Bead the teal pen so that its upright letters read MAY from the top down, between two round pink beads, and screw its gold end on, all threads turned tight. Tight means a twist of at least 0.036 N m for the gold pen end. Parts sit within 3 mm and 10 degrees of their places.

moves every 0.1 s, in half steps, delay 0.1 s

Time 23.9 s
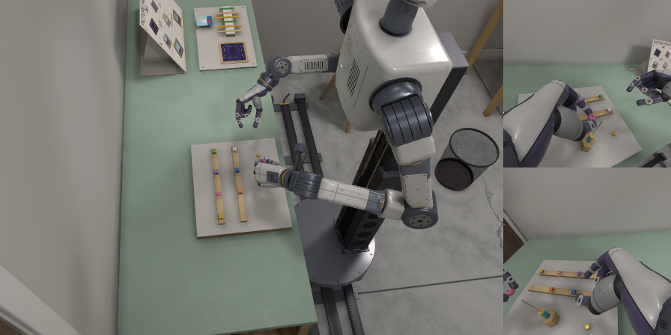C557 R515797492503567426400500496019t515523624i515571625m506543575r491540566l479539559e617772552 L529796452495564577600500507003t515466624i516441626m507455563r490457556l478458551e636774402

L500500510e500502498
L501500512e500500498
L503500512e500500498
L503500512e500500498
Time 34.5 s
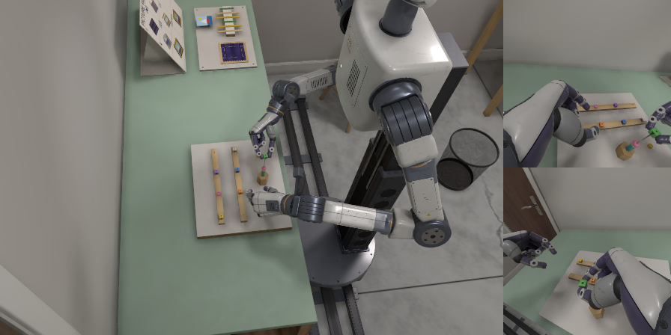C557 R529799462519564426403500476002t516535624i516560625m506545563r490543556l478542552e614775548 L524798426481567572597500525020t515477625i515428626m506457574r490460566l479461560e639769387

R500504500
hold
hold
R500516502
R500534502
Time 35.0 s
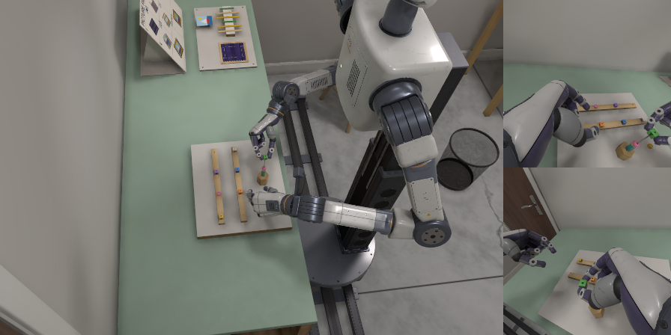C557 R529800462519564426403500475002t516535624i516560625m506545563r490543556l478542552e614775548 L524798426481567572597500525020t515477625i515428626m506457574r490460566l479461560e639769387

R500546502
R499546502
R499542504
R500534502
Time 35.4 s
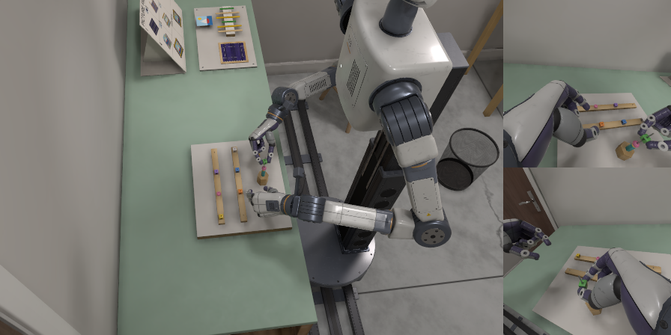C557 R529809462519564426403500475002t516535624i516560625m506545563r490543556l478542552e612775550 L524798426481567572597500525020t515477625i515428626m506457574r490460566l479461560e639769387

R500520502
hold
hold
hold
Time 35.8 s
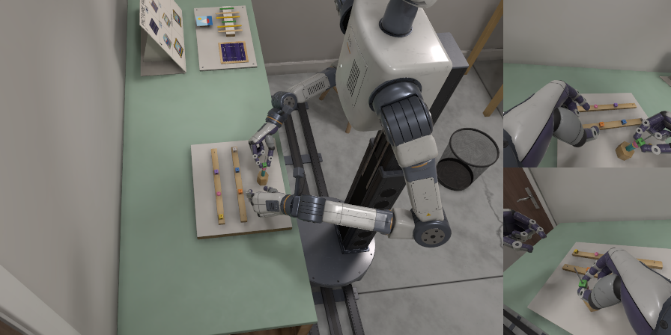C557 R529813463519564426403500475002t516535624i516560625m506545563r490543556l478542552e611775551 L524798426481567572597500525020t515477625i515428626m506457574r490460566l479461560e639769387

Rt501503499i500496499 L480516492502502500500
R500502500t499500500i500499500 L458532485502504500500
R499502502t500498500i500502500 L435546478502506500500
R496500509t500496500i500504500 L424556475502506500500
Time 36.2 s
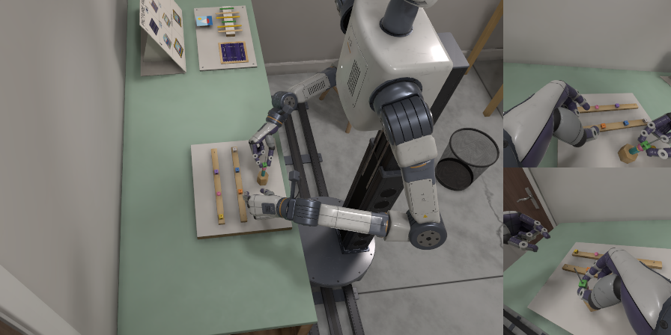C557 R530813463518564426403500476003t516534624i516560626m506545563r490543556l478542552e612775551 L520801425483566573597500523020t515477625i515428626m506457574r490460566l479461560e634771385

R490490529t500489500i500511500m500500502r500499502l500500501 L417562472502506501500
R487482550m500498504r500497503l501497503 L418564474502508501500e407514491
R480472562502506500500i499507500m500499503r500498506l501499503 L428566482500508500500
R470466567502514500500m500499507r500499504l501497504 L439568494500506500500
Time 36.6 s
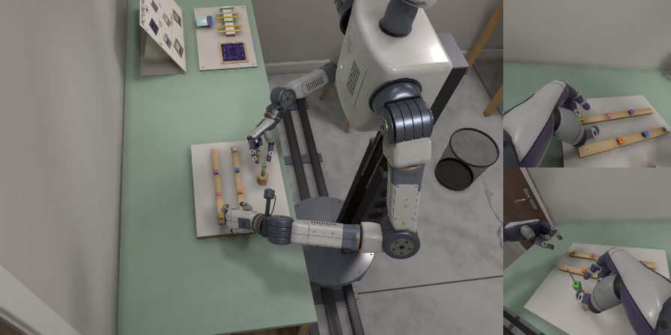C557 R528812467518565426403500476013t516528624i516567626m506545565r490542557l478542552e610773556 L506812420486565575598500519020t515477625i515428626m506457574r490460566l479461560e616773380

R466462566502518500500m500500506r500500503l501499505e513490513 L462560505
R466462566502518500500m500500503r500500502e513490511 L482550510500502500500
R469464561502516500500m500500502r500500502 L494530510
R472468556502514500500i500499500m500500502r500500502 L499510504
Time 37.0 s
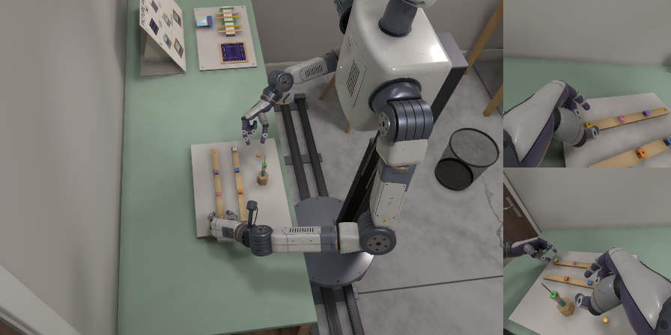C557 R521804482510566425401500487020t515523624i515572626m506543572r490540562l479539558e613771561 L495826420489564576599500514020t515477625i515428626m506457574r490460566l479461560e603776383

R476474545502512501500r500500502l500500501
R483482533502508501500r500500502
R492490516502504500500
hold
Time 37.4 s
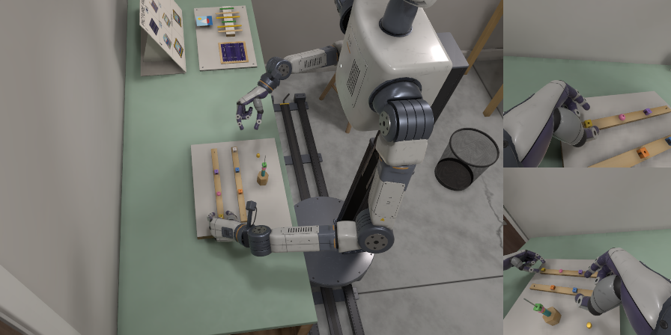C557 R515798492503567426400500495020t515522624i515571626m506543573r490540565l479539559e613769563 L495827420489565576599500514020t515477625i515428626m506457574r490460566l479461560e603776384

hold
hold
L500518500t500495500i500506500
R500500500 L500534500
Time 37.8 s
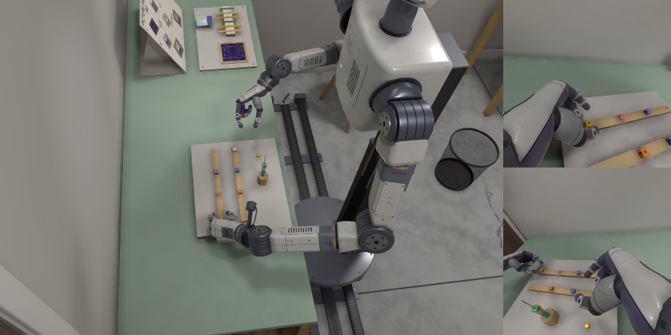C557 R515798493503567426400501496020t515522624i515571626m506543574r490540566l479539560e613769563 L495827420489565576599500514020t515477625i515428626m506457574r490460566l479461560e603776384

L500532500t500495500i500506500
L500522498t499495500i500507500
L500510500500500502500t499495500i500506500
L500504500i501507500
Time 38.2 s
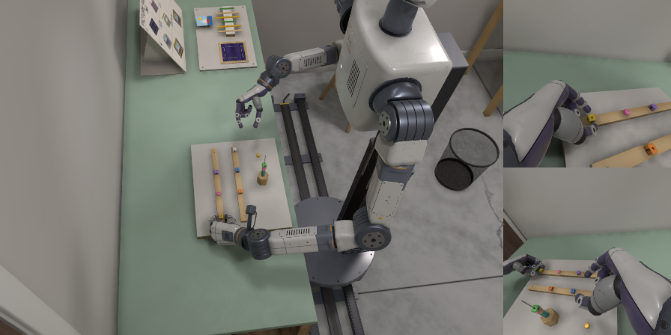C557 R515798493503567426400501496020t515522624i515571626m506543574r490540566l479539560e613769563 L495833420489565576599500514011t515472625i515435626m506457574r490460566l479461560e601777386

Lt500495500i501507500
Lt500495500i500507500
Lt500498499i500503499
L500500500t501492497i501509496m500500499r500500499l500500499
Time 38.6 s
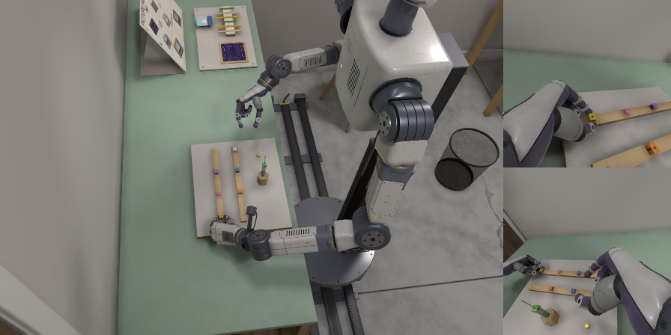C557 R515798493503567426400501496020t515522624i515571626m506543574r490540566l479539560e613769563 L495834420489564576599501514004t515468625i516442627m506456574r490460566l479461560e601777387

Lt502485495i503514494m500500497r500500497l500500497
Lt502481494i503517493l501500497
Lt501487496i502511496m500500497r500500497
Lt501492498i501507498m500500497r500500497l501499498
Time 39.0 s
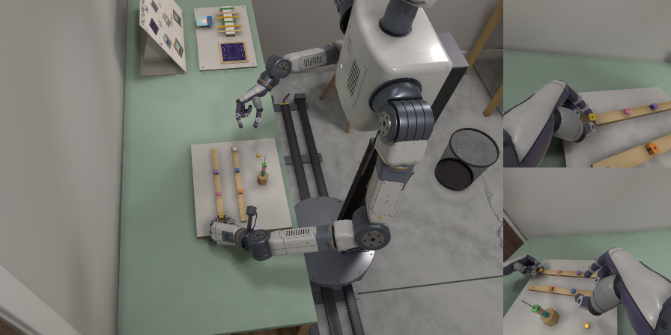C557 R515798493503567426400501496020t515522624i515571626m506543574r490540566l479539560e613769563 L495834420489564576599500514002t515467624i516443625m506456573r490460564l479461558e601777387

L500498500m500500497l500500498
L500490500t501493498m500500497r500500497l500500498
L500478500m500500497r500500497l500500498
L502456501500498500500
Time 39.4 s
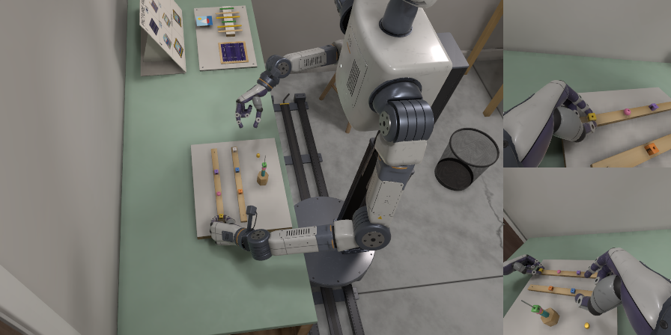C557 R515798493503567426400501496020t515522624i515571626m506543574r490540566l479539560e613769563 L495833420489564576599500514003t515467624i516442626m506456569r490460561l479460555e601777387

L508434506500496500500i501508497m500500497r500499498l500499498
L521422520500492500500
L534420533502490500500t501490497i501510496m500500497
L548428546502490500500t501488496i501511496m500499498r500499499l500499499
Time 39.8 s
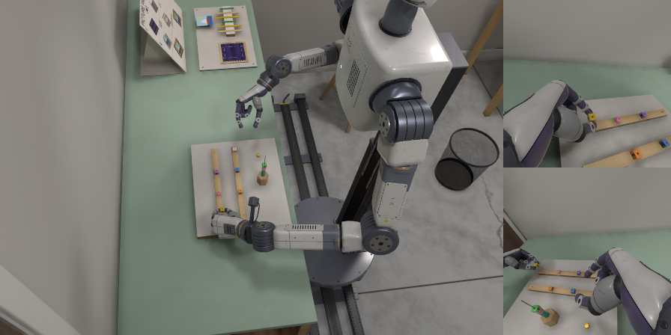C557 R515798493503567426400501496020t515522624i515571626m506543574r490540566l479539560e613769563 L496821422487565575599500517003t515467624i516443626m506456565r490459558l478459553e607775383

L556440557502490500500t502487496i502512496m500499498
L561446560500490500500t502485495i502514495r500499499l500499499
L559448560500492500500t502484495i503516494r499499499
L559448558500492500500t503483494i503517493e570502578
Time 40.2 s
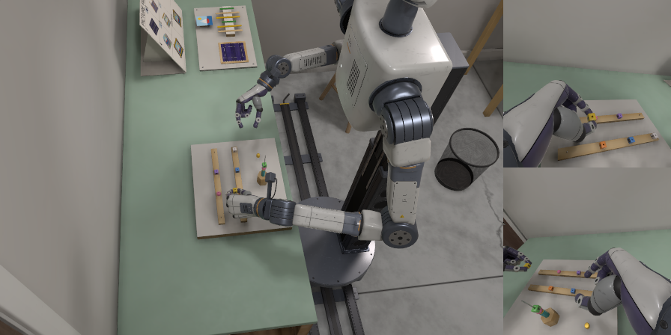C557 R515798493503567426400501496020t515522624i515571626m506543574r490540566l479539560e613769563 L507807433481564574597500525003t515467624i516443626m506455563r490458557l478458552e622776390

L558452556502490500500t502483494r499499499e566494569
L558462554502492500500r500499499e560486537
L554476555500494500500e550482511
L544490545e537484501
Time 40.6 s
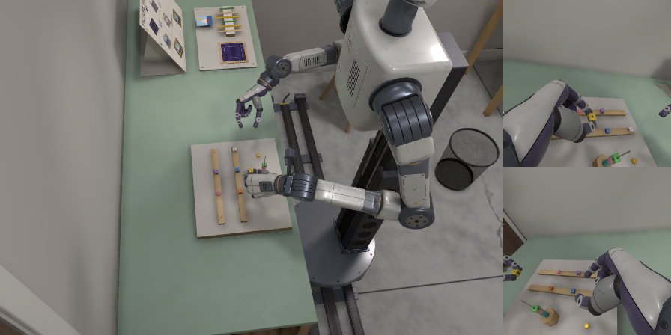C557 R515798493503567426400501496020t515522624i515571626m506543574r490540566l479539560e613769563 L518798443476564573595500531002t515466624i517443625m506455563r490458556l478458551e636775403

L535498535t502489497i501511496e528486497
L519502520t502490497i501510496e516492496
Lt502493498i501507498e505498497
hold
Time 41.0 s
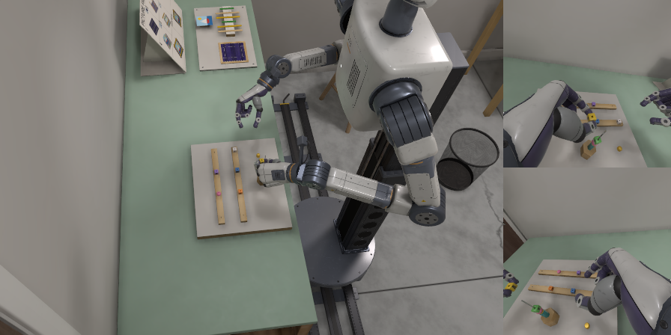C557 R515798493503567426400501496020t515522624i515571626m506543574r490540566l479539560e613769563 L527796452475564572594500533003t515467624i516443625m506455563r490457556l478458551e642772404

hold
hold
L502500500
L503500505e502500500
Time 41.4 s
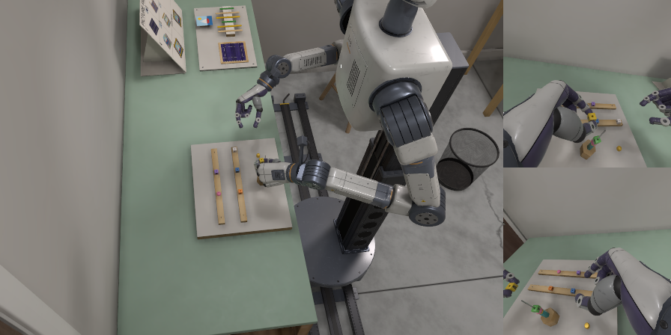C557 R515798493503567426400501496020t515522624i515571626m506543574r490540566l479539560e613769563 L527796452475564572595500533003t515467624i516442626m506455563r490457556l478458551e642772403

L504500509e502500501
L505500511e503500503
L505500511e503498505
L505500511e503498503
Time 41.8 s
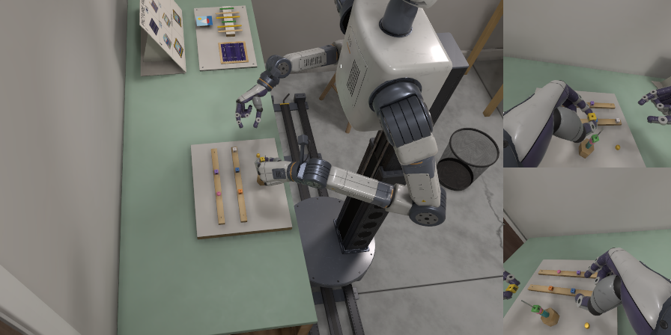C557 R515798493503567426400501496020t515522624i515571626m506543574r490540566l479539560e613769563 L527796454475564572595500533003t515467624i516442626m506455563r490457556l478458551e642772404

L505500511e501500504
L505500511e501500504
L503500512e501500504
L503500512e503500503
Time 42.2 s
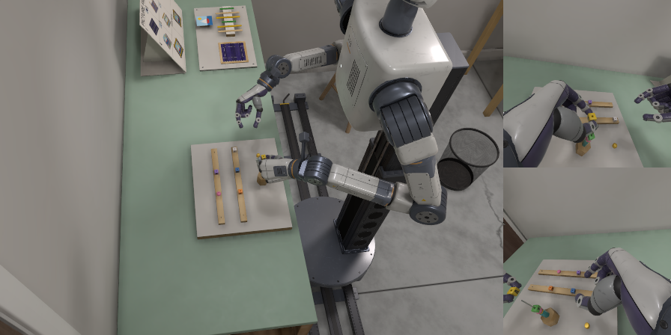C557 R515798493503567426400501496020t515522624i515571626m506543574r490540566l479539560e613769563 L528796456475564572595500532003t515467624i516442626m506455563r490457556l478458551e643772405

L505500511e503500503
L504500509e503498503
L505500511e503498503
L505500511e503500503
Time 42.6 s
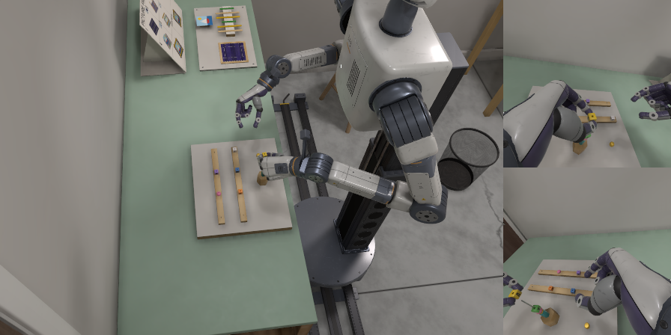C557 R515798493503567426400501496020t515522624i515571626m506543574r490540566l479539560e613769563 L529796458475564572595500533003t515467624i516442626m506455563r490457556l478458551e643772405

L504502509e502500501
L501502506e498500492
L500506502e497500486
L500508500e498500490
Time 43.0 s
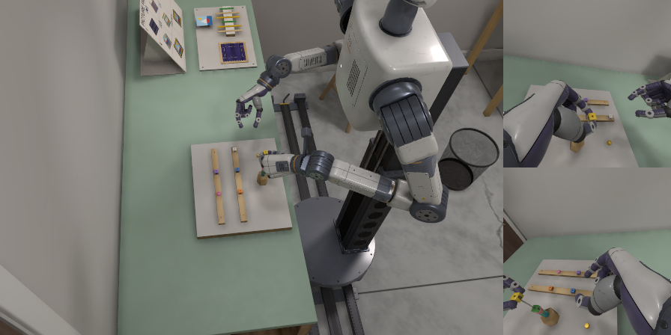C557 R515798493503567426400501496020t515522624i515571626m506543574r490540566l479539560e613769563 L530796460475564572595500533003t515467624i516442626m506455563r490457556l478458551e643772405

L500510500e499500496
L500512500e500500498
L500512500e501500498
L500510500500498500500t500493498i501509497m500500501r500500501e501500498
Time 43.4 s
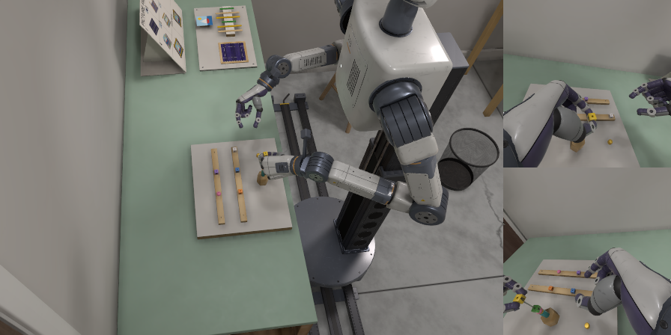C557 R515798493503567426400501496020t515522624i515571626m506543574r490540566l479539560e613769563 L530799460475564572595500532003t515467624i516442626m506455563r490457556l478458551e643772404

Le502500500
hold
hold
L500520498
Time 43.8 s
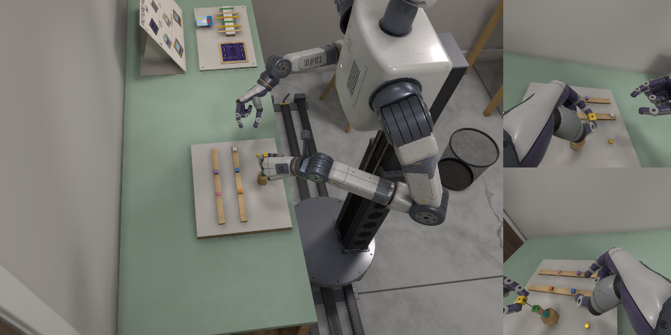C557 R515798493503567426400501496020t515522624i515571626m506543574r490540566l479539560e613769563 L530800460475564572594500533003t515467624i516443626m506455564r490457557l478458551e643772404

L499540496
L499546494
L499540494
L499526496
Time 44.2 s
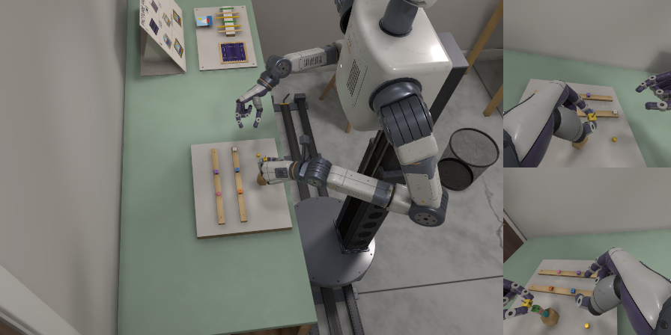C557 R515798493503567426400501496020t515522624i515571626m506543574r490540566l479539560e613769563 L530806460475564572594500533003t515467624i516443626m506455564r490457557l478458551e642772403

hold
hold
hold
R493516487 Lt500496499i500504499
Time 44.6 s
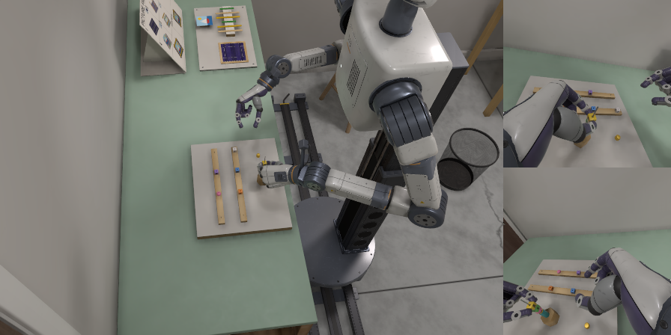C557 R515798493503567426400501496020t515522624i515571626m506543574r490540566l479539560e613769563 L530809459475564572594500533003t515467624i516443626m506455564r490457557l478458551e642772402

R485534473502496500500 L500502500t500499500i500501500
R477550456502494501500 L501502496t500502500i500498500
R474560449504494501500 L504500489t500504500i500496500
R472568443504492501500 L510490471t500511500i499488499m500500502r500500502l500501501
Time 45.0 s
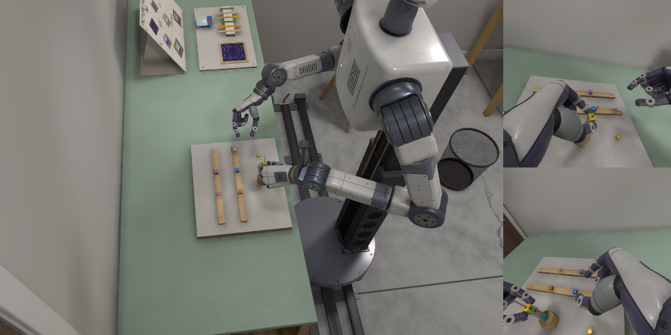C557 R512806486505568427400500493020t515522624i515571626m506543574r490540566l479539560e609772560 L530810459474564572594500533006t515469624i516441626m506455564r490457557l478458551e642772402

R474568442504490501500 L513482452500502500500t500511500i499487499m500501505r500502503l501502505
R479566447504492501500 L501476436500504500500t500506500i499491500m500502507r500501503l500501503
R485564454 L485474428498506499500i500497500m500501506r500503504l501502504
R492556465502498500500 L476472424498508499500m500499503r500502504l501502503
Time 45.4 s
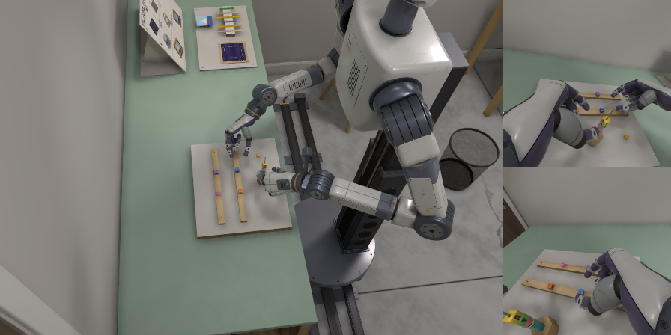C557 R507820475509570429401500487020t515522624i515571626m506543574r490540566l479539560e599777552 L531806448476565572595500532021t514478624i515428625m506457570r490459560l478460555e643769392

R498542476502498500500 L474472426498508499500m500500502
R502522489 L476474432498506499500m500500502r500500502l500500502
R501508498 L479476439498506500500m500500502r500500502
L484480450498506500500m500500502l500500501
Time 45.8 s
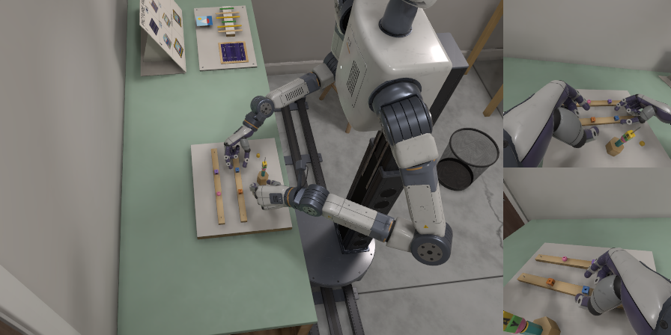C557 R507828470510571430401501486020t515522624i515571626m506543574r490540566l479539560e596779548 L526800433480566572596499527020t515478624i515429625m506457573r490460564l479462558e635763372

L489486462r500500502l500500501
L493492479r500499501
Lr500499501
hold
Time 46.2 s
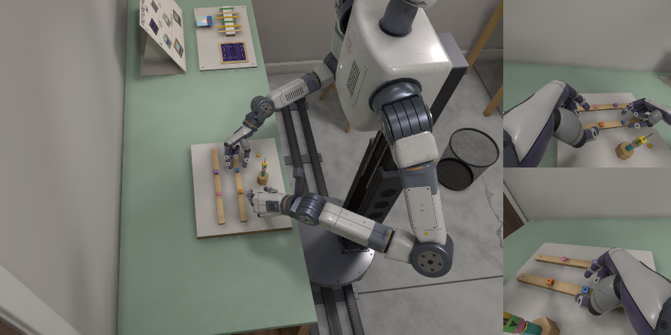C557 R506828470510571430401501486020t515522624i515571626m506543574r490540566l479539560e596779548 L524798426482567572597500525020t515478624i515429625m506457574r490460566l478461559e631757361

hold
hold
R500516500t500504500i500494500
R498532500
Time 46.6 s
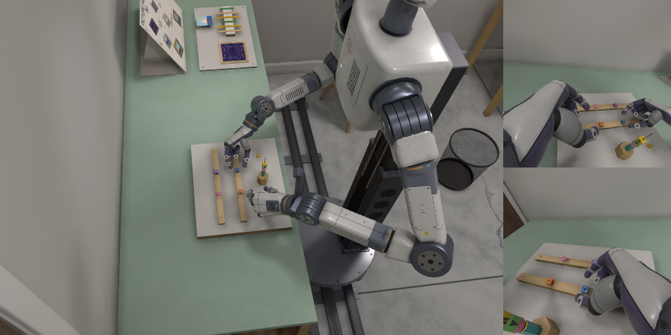C557 R507828471510571430401500486020t515523624i515571626m506543574r490540566l479539560e596779548 L524798426482567572597500525020t515478624i515429625m506457574r490460566l478461559e631757361

R498532500i500494500
R500522500t500503500i501494499
Rt500503500i501494500
R500502500500500502500t499503500i500494500 L500500500
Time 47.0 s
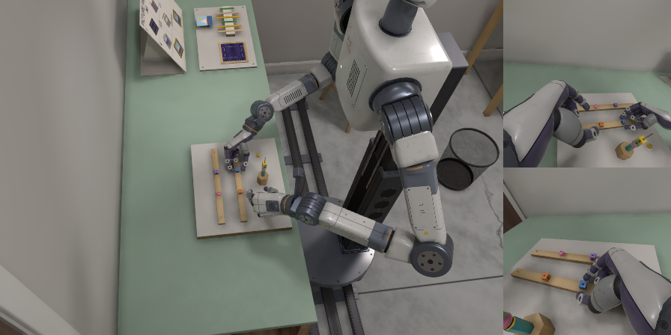C557 R506834471510571430401501486011t515527624i516563625m506543574r490540566l479539560e594779548 L524798426482567572597500525020t515478624i515429625m506457574r490460566l478461559e631757361

R500500500t500504500i500496500
Rt499504500i500494500
Rt500504500i500497500
Rt500504500i500499499
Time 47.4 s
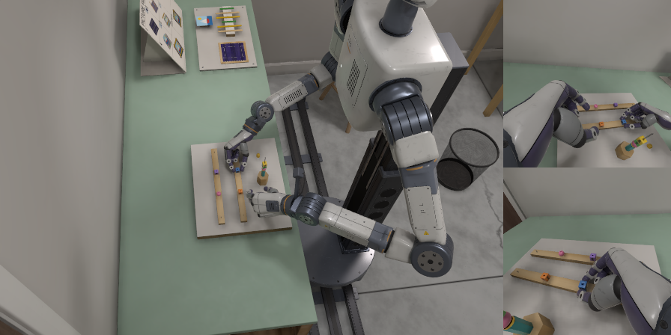C557 R506834470510571430401500486005t515531624i516559626m506543574r490540566l479539560e594779548 L524798426482567572597500525020t515478624i515429625m506457574r490460566l478461559e631757361

Rt501500500i500496499
Rt501506498i502490497m500500499l500501499
Rt501512496i503483495m500500497r500500497l501500498
Rt501516494i504480492l501500497
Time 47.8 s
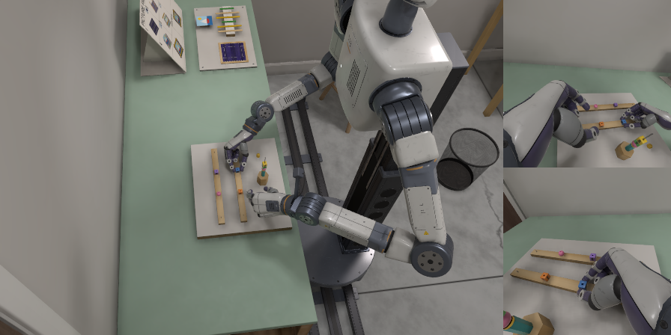C557 R506834471510571430401500486003t515533624i516558626m506543573r490540566l479539559e594779548 L524798426482567572597500525020t515478624i515429625m506457574r490460566l478461559e631757361

Rm500500497l501500497
R502490500m500500497r500500497
R502476500t503515495m500500497l501500497
R502452500500498500500i499482492m500500497r500500497
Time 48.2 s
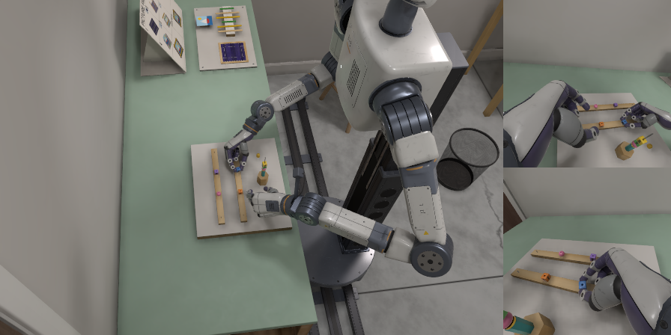C557 R507832471510571430401500486001t513534623i521556626m506543569r490540562l479539556e594779548 L524798426482567572597500525020t515478624i515429625m506457574r490460566l478461559e631757361

R504428501e518498498
R513412501500496500500t506516495m500500497r500500497l500500498e523498501
R522404499500494500500e520496508
R533402498500490500500e518494516
